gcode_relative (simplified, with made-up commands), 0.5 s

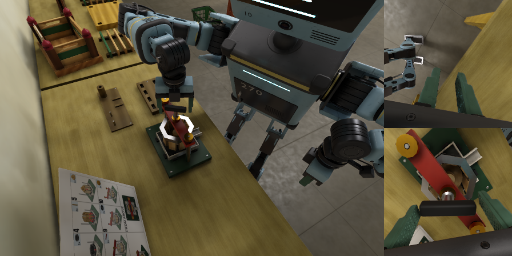R 407 -198 1040, 0 0 -100, -65 76 0, 88. L 341 257 982, 0 0 -100, 99 -11 0, 24. Base. Camera 774 129 1566, -50 -35 -79, -60 80 3

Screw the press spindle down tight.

T1 G91 G1 X0.1 Y0.3 Z-0.4 A0.2 B-0.1 C59.2 S50.1
